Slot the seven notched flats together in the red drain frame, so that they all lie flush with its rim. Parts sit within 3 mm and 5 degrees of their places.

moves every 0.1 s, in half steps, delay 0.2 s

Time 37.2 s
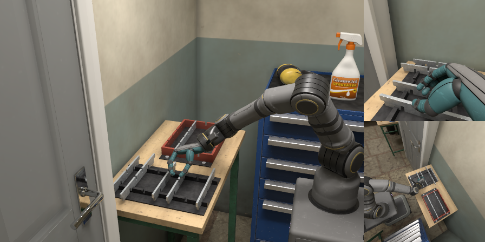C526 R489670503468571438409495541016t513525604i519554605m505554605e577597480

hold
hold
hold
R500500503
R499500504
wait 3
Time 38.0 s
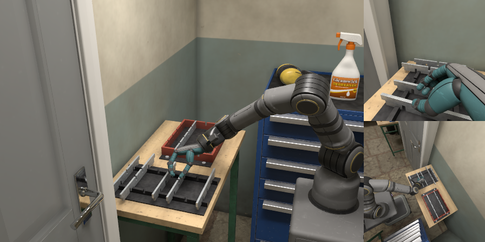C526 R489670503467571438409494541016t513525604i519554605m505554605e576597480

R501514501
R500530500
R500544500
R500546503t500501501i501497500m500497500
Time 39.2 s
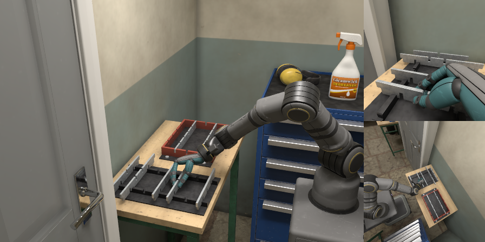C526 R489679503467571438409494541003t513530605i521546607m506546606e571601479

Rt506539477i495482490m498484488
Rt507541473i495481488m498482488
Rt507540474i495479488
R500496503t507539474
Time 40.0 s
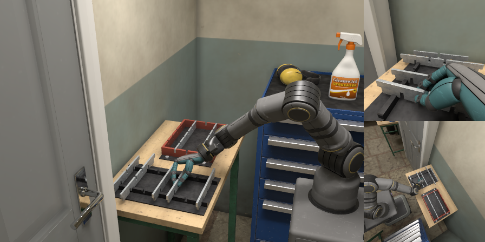C526 R489677503468571438409494541000t512533604i519545606m505545605e572600479

R518426561500528500500
R523452581500538500500
R527476594501544499500
R527490599501546499500
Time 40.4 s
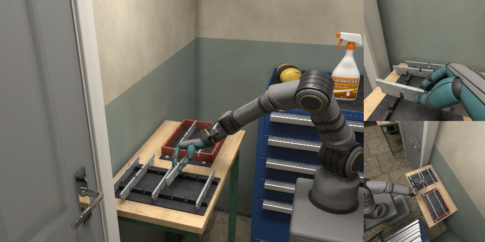C526 R491666511460571442415494552000t512533604i519545606m505545605e581594482

R527496599501548499500
R527498599501548499500e504498501
R529500598501548499500
R527498599501548499500
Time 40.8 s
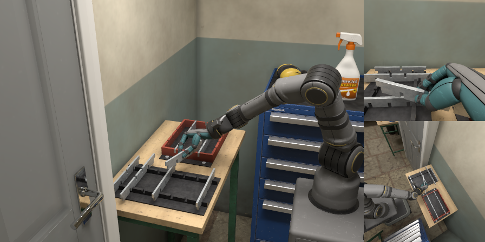C526 R495665528447572455432495573000t512533604i519545606m505545605e584592484

R526498598501548499500
R526498598501548499500
R526498598501548499500
R526498598501548499500
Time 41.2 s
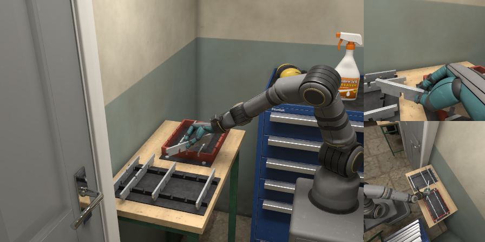C526 R499665544437572471453495588000t512533604i519545606m505545605e583593483

R526498598501546499500
R526500598501546499500
R526500598500548500500
R524500596500548500500
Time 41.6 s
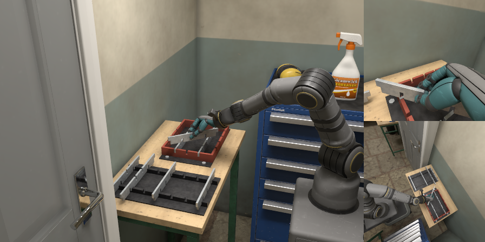C526 R503665561432573489478494597000t512533604i519545606m505545605e578595484

R524498596501548499500t507538475m499480487
R524498596501548499500
R524500596501548499500
R524504596501548499500
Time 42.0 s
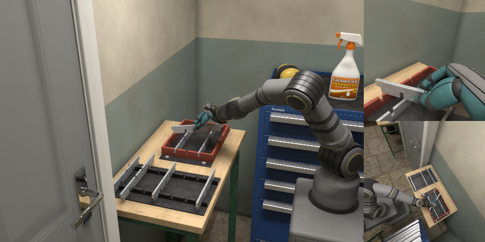C526 R506665577432573507505494600000t512533604i519545606m505545605e573597488

R523510595501546499500
R520514589501542499500
R516522571500534500500
R511526548500524500500
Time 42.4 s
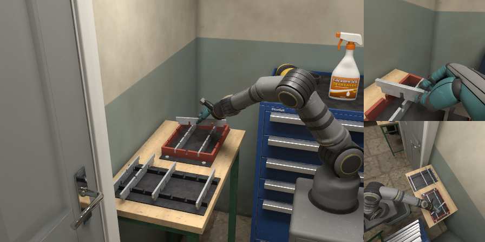C526 R510666593437574525530494595000t512533604i519545606m505545605e571599497

R507522527
hold
hold
hold
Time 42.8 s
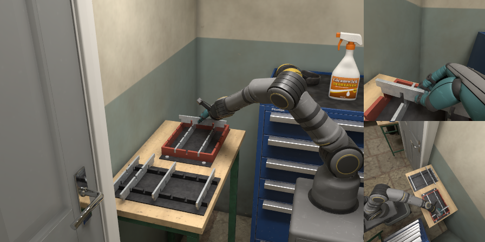C526 R512670600440574531540494591000t512533604i519545606m505545605e567602501

hold
hold
hold
R501498499
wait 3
R499504499499504499500
R499510499497506497500
R499516499
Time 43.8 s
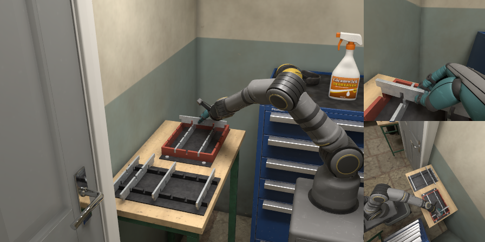C526 R512670600440574532540494591000t512533604i519545606m505545605e567602501

R500520500
R500522500
R500520500
R501514499
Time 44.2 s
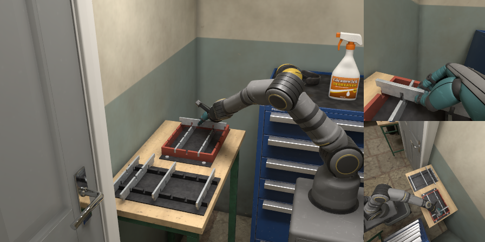C526 R512673599442575532542494590000t512533604i519545606m505545605e565604501

hold
hold
hold
hold
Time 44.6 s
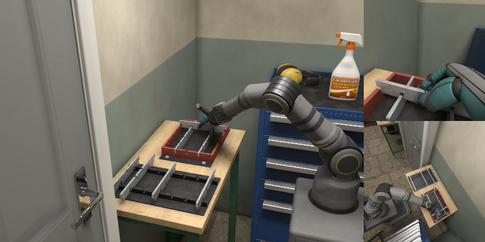C526 R512675599442575532543494590000t512533604i519545606m505545605e564605501

R500502503t506537476m499480486
R500504503
R500508503
R500510503
R500512500
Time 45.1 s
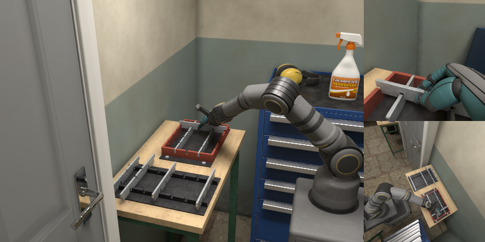C526 R511676599442575532542494590000t512533604i519545606m505545605e563606501

R500512500
R500514500
R501514501
R501512501
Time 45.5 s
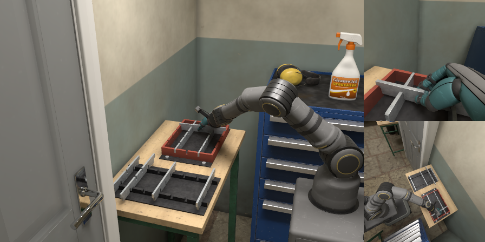C526 R511679600442575532542494590000t512533604i519545606m505545605e561608500

R501510501
R500506500
hold
hold
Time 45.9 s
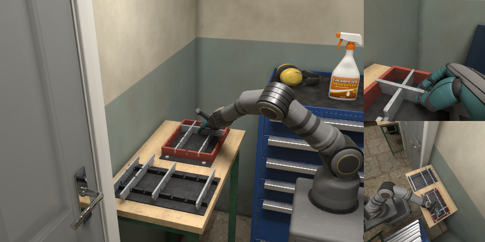C526 R511680600442574532543494590000t512533604i519545606m505545605e560609500

Rt505531483i496482491m499484490
R500500500500500500500t502513495i499493497m500493496
Rt500499500i500501500m500501500
R499496501t500499500
R499480501t500499500i499502500m499501500
R499460499t500498500i499502500m500502500e525472506
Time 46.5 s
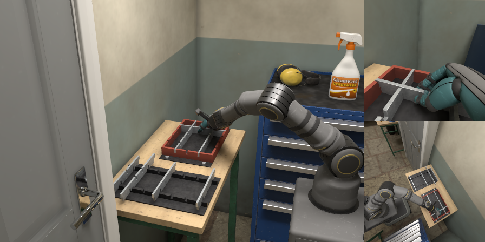C526 R511680600442574532543494590002t512531604i520546606m505547605e560609499

R489436486500492500500t500496500i500506500m500505500e544454505
R476422470500482500500t500494500i500507499m500507499e558444502
R460436450500470503500t501496500i501505499m500506499
R446458436500460503500m500503500
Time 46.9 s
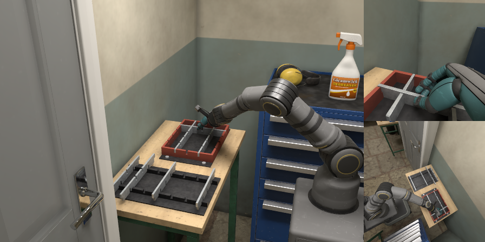C526 R510674598441574531541494591009t512528604i519550606m505551606e566603500

R437482427500456503500m501500500
R433492423500454503500
R434498421499452501500m500499500
R433500420497452503500
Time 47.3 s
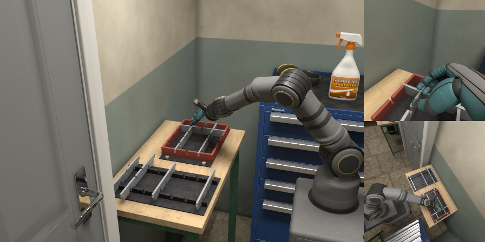C526 R502667588435574518521494598016t513525604i520554605m505554605e570599497

R433500420497452503500
R432500421499452504500
R432500421500452503500e496504499
R432500421500452503500e496504504
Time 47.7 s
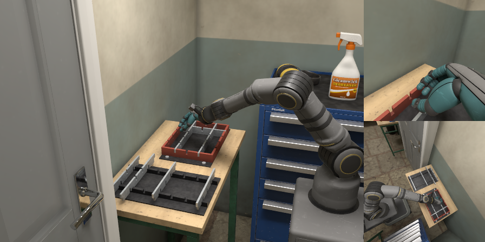C526 R491667574432573500494495600016t513525604i520554605m505554605e569600494

R432498421500452503500e494506508
R432498421499452504500e487510507
R430500420497452503500e482516507
R432500421497452503500
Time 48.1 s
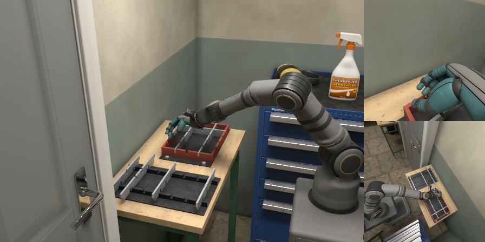C526 R479667560433572481468495594016t513525604i520554605m505554605e568601495

R430500420499452501500
R430500420500452503500
R430500423500452503500
R429500421499452504500
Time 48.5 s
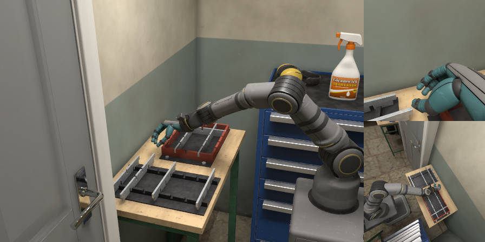C526 R468667546440571463444495582016t513525604i520554605m505554605e564604496

R429500421499452504500
R429502421499452504500
R433506423500454503500
R436510429499456501500
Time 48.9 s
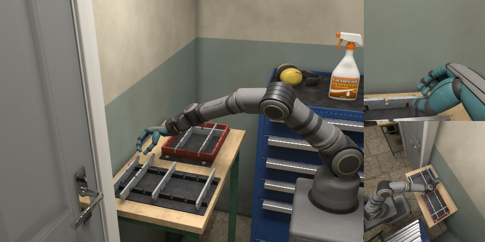C526 R457667533451570448424494564016t513525604i520554605m505554605e558611498

R448516441499466501500
R464518457499474501500
R479514476
hold
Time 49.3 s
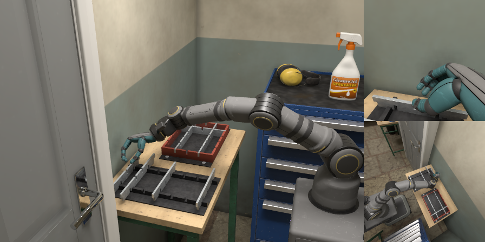C526 R447669521464570438411494545016t513525604i520554605m505554605e553620501

R497502497499498501500
hold
hold
hold
